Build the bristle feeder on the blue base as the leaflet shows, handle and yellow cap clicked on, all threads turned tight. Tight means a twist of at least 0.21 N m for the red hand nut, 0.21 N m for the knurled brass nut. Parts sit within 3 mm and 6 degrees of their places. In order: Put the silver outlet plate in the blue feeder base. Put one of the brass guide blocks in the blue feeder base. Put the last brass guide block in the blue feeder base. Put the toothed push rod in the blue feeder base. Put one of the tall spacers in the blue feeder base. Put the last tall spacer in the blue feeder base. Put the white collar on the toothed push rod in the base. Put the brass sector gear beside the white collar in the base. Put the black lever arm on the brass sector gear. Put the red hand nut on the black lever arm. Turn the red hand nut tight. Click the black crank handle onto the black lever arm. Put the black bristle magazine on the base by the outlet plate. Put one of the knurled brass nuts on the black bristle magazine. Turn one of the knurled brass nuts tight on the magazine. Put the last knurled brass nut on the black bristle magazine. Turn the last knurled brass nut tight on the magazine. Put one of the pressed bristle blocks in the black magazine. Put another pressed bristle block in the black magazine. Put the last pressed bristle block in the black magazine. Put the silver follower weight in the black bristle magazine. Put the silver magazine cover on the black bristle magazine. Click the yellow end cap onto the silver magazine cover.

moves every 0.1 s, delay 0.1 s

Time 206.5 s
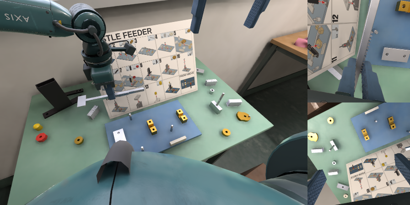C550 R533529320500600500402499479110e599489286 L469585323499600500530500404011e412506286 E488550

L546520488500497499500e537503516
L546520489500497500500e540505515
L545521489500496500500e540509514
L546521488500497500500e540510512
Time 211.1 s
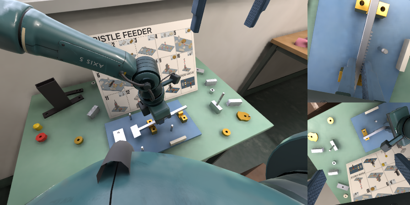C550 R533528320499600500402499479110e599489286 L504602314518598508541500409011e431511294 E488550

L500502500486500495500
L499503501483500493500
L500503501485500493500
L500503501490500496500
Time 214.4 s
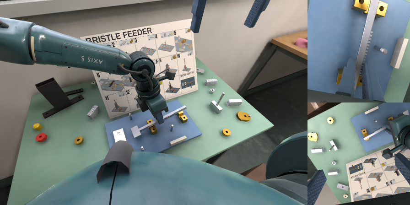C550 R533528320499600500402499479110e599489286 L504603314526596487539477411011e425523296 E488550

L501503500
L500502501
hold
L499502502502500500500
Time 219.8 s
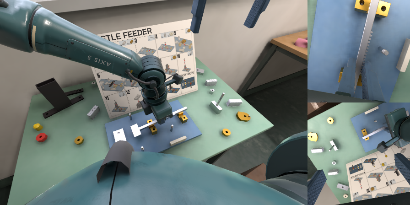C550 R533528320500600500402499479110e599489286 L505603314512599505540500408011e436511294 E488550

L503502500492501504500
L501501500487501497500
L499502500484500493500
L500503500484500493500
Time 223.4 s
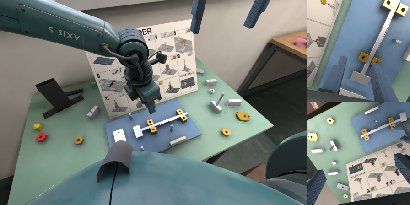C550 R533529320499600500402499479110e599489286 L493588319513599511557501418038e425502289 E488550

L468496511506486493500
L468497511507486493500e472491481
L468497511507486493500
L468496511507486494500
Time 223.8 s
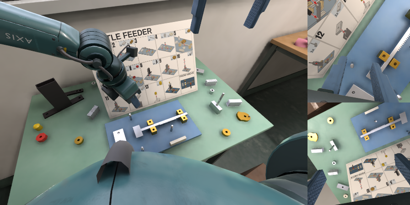C550 R533529320499600500402499479110e599489286 L479587323520595523573501431038e411499281 E488550

L467496511507486494500e470502481
L467496511508486494500e465513482
L466496511508486495500e462520481
L466496511509486496500e466521481
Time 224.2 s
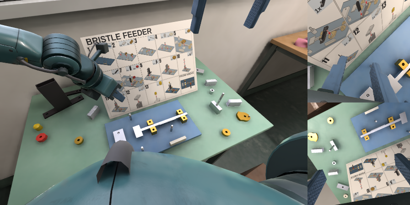C550 R533529320499600500402499479110e599489286 L466585327523590538585501447038e398500273 E488550

L466496512509486496500e469522480
L466496512509486496500e473519480
L465496512509485497500e478514480
L466496513509486497500
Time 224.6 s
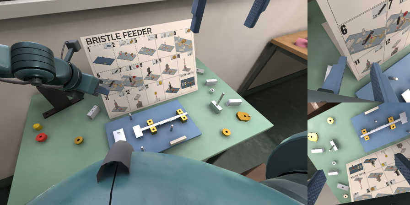C550 R533528320499600500402499479110e599489286 L451583332518583553594501466038e385509265 E488550

L468497515509487498500e483518485
L469500519508488498500e485521489
L471503522507490499500e491518495
L475505526506492500500
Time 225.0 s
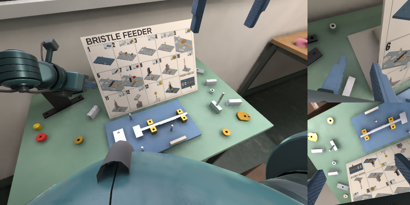C550 R533528320499600500402499479110e599489286 L438583339510575565599501484038e378516259 E488550

L481506528505494500500
L485508530503496499500
L488510531
L491511531501499500500e510503517
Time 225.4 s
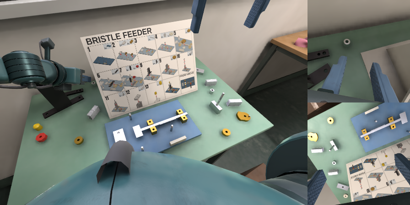C550 R533528320499600500402499479110e599489286 L430585351506571570600501491038e377521261 E488550

L494512531
L494512531
L494513531
L494517529
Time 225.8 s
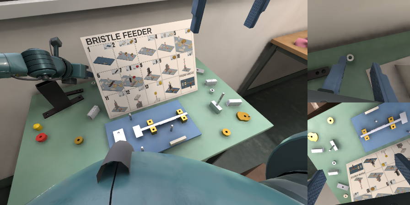C550 R533529320499600500402499479110e599489286 L427591364505571570600501492038e382523268 E488550

L495523525e513513518
L496527518e512514516
L498528511e508516511
L499522505e504514506
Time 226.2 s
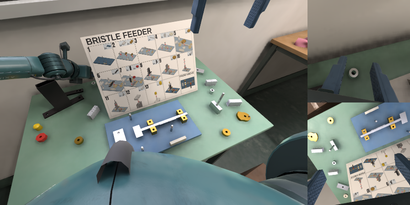C550 R533529320499600500402499479110e599489286 L425600373505571570600501492038e387528276 E488550

hold
L500502500
hold
hold
L500506499
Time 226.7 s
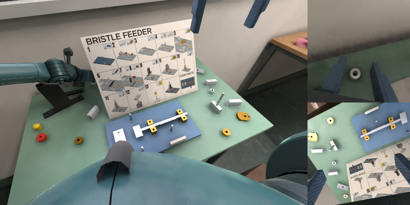C550 R533528320499600500402499479110e599489286 L425604374505571571600501492038e388532277 E488550

L499512497
L499516498
L499515499
L500511500
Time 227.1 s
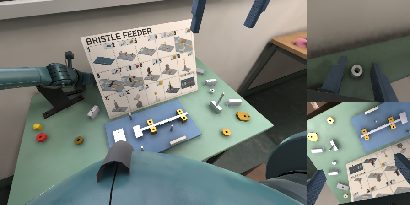C550 R533528320499600500402499479110e599489286 L425608373505571571600501492038e388534277 E488550

L500505500
L501502500
hold
hold
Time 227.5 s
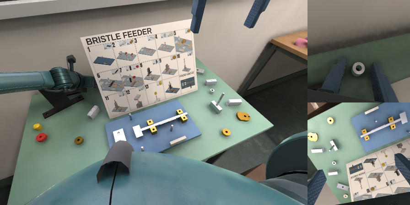C550 R533528320499600500402499479110e599489286 L425612373505571571600501492038e388537278 E488550

L500499500500500500462
hold
hold
hold
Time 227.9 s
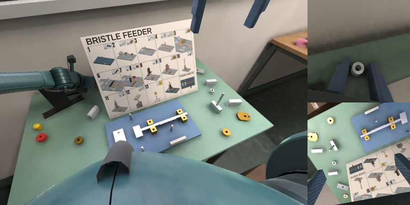C550 R533528320499600500402499479110e599489286 L425611373505571570600501492024e388537278 E488550

hold
hold
L500499500
L500490500
L500478499e498483497
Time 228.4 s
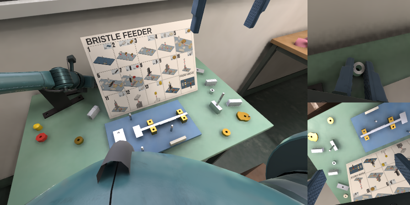C550 R533528320499600500402499479110e599489286 L425611373505571570600501492017e388537278 E488550

L500465498e497473494
L501458495500502500500e495472491
L503457488500504500500e491473485
L505459480500506500500e488474480
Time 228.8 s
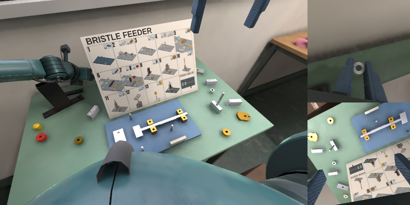C550 R533528320499600500402499479110e599489286 L425598372506571571600501491017e387528275 E488550

L507469468500510500500e481485472
L509479458500514500500e475495464
L512492450500516500500
L515501447500517500500
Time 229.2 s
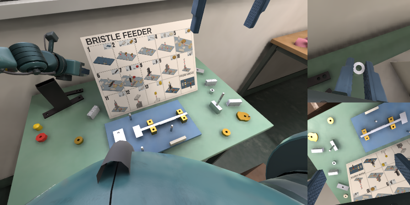C550 R533529320499600500402499479110e599489286 L428585360515571569597501478017e379521264 E488550

L522508447499518500500
L530509450499518500500e487512477
L539508457499517500500
L545508464500516500500
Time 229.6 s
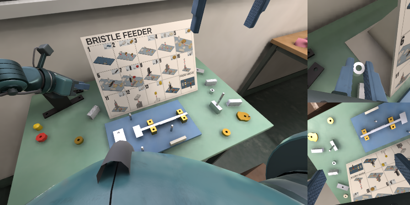C550 R533528320499600500402499479110e599489286 L437587338531571563589502455017e372524251 E488550

L551507471500515499500
L554505475500514499500e512501525
L555505477499514500500
L554505477500514500500
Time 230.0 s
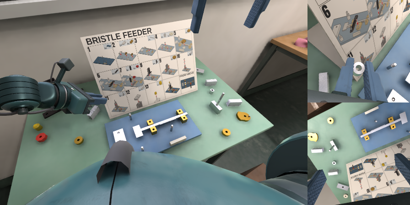C550 R533528320500600500402499479110e599489286 L457589326544571555577501437017e374526256 E488550

L551505478500513500500
L545506481500511499500e519507529
L532512487500508499500e517510523
L518518492500505500500
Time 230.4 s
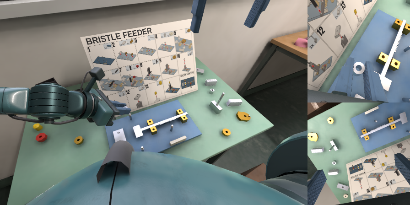C550 R533528320500600500402499479110e599489286 L478592317553571546565501424017e381529269 E488550

L507514496
hold
hold
hold
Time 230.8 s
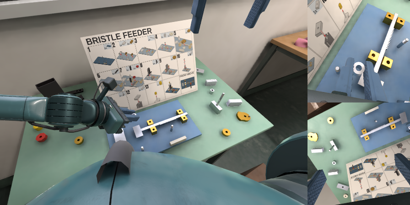C550 R533529320499600500402499479110e599489286 L483597315555571544561501421017e384533273 E488550

L497500504
L494500508
L492500511
L491501511
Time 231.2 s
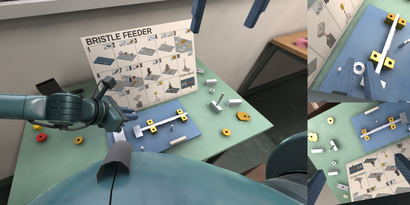C550 R533529320499600500402499479110e599489286 L482597316555571544561501421017e384532273 E488550

L492501510
L493500509
L496501506
L498502503
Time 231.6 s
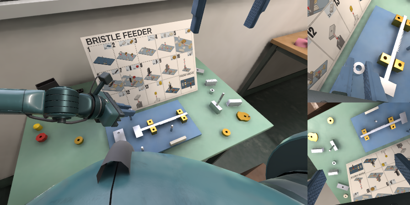C550 R533529320499600500402499479110e599489286 L478597320555571544561501421017e383530271 E488550

L499503500
L499504500
L500505500
L500507501e501502502
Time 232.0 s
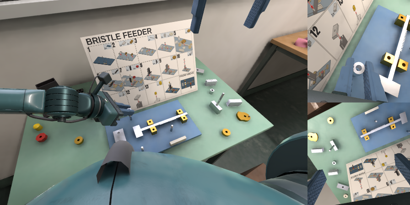C550 R533529320499600500402499479110e599489286 L478598321555571544561501421017e383531271 E488550

L500512500
L500516500
L500518500
L500517500
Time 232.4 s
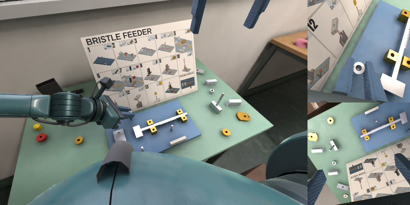C550 R533529320499600500402499479110e599489286 L478603321555571544561501421017e383534272 E488550

L500513500
L500508500
hold
L500501500
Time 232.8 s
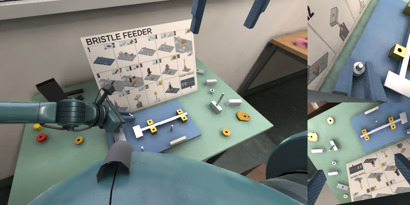C550 R533529320499600500402499479110e599489286 L478609321555571544561501421017e383539272 E488550

hold
hold
R504509504500504500460 L500500500500500499513
R509520510500508500460 L500499500
R515533517500513500460 L500491500499500500500
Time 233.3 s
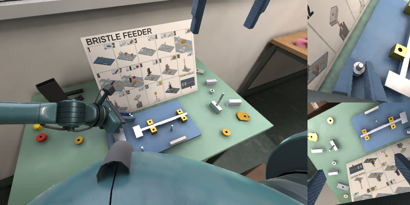C550 R534530321499600500402499481106e600490287 L478609321555571544561501421020e383540272 E488550

R518542520500516500460e511517504 L499482500499500501500e501479500
R520546522500518500460e513522507 L490479498498500503500e499468495
R520547523500519500460e513527509 L479481495496500505500e497461490
R520547523500519500467e512527509 L466482493494500509500e492459481
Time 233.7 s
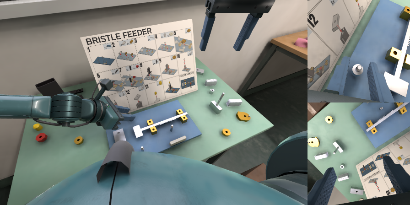C550 R540546328499600500400499502070e605497289 L476603321554572543561501421030e383532272 E488550

R521547523500519499500e511529509 L456482491492500512500e486471472
R521546523500519500500e509528508 L451481489491500513500e482483467
R520547523500519500500e508529508 L451481488490500512500
R520547523501518500500e506525507 L451480488490501512500
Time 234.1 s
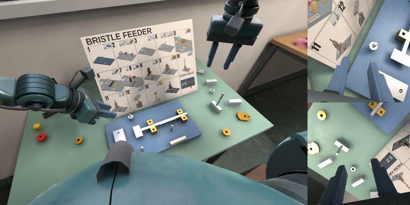C550 R550567340499600499406500533037e610512293 L457594317541585534562501421030e376519257 E488550

R521547523501518499500e504524507 L451480488490501513500
R521546523500519500500e503525507 L451480488490500513500
R521546523500519500500e500522508 L450480488489500513500
R520546523500519500500e497515508 L449479488489500513500
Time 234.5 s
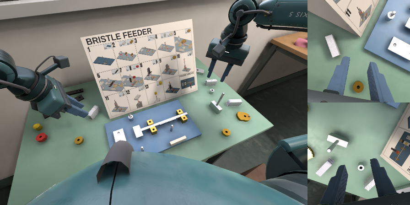C550 R557585348500600499416500554037e611520296 L440586312528593523561501421030e373516249 E488550

R519545522501518499500e495517510 L449479488490500513500
R515538518501514500500e497520508 L450480489490500513500e495504487
R511530512500509500500 L452480489490500513500
R505516507500505500500 L459483490492500511500
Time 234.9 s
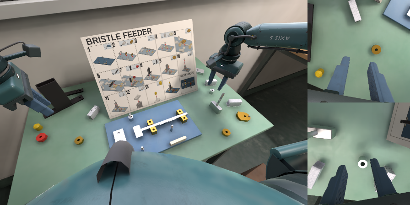C550 R565603357500600499432501573037e609527299 L419578307512599509561500421030e370515241 E488550

R501505502 L469487493494500509500
L482493496
R500500500
L498500500499500501500
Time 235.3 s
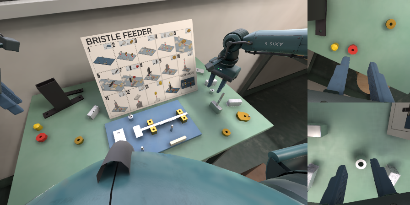C550 R567607358499600498435501576037e609529301 L406572304500600500561500421030e370515238 E488550

hold
hold
R500509501501500500500
R500518502
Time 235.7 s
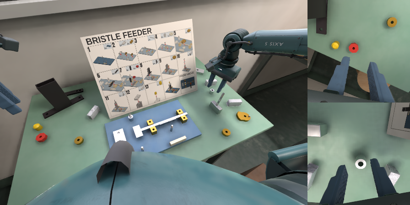C550 R567607359499600499435501576037e609529301 L406572304500600500561500421030e370515238 E488550

R500518502
R500511501
hold
hold
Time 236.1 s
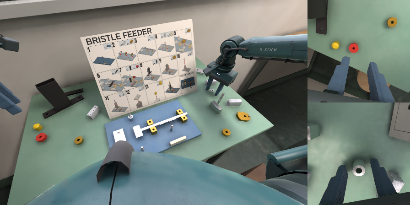C550 R567614359499600499435500576037e608532302 L406572304500600500561500421030e370515238 E488550

R500500500
R500500500500500500462
hold
hold
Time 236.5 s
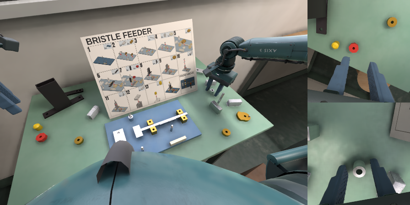C550 R567614359499600499435500576032e608532302 L406572304500600500561500421030e370515238 E488550

hold
hold
hold
R500495500
